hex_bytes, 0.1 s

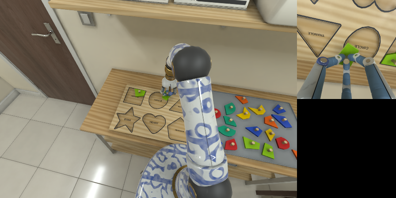R 121 685 520, 0 100 0, -84 0 54, 8, tips 0 -12 146, 10 6 146, -10 6 146. Base. Camera 1527, 0 82 57, 100 0 0

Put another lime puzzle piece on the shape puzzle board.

8AE9288017FE802754FFF800800800800800800800800800800800800
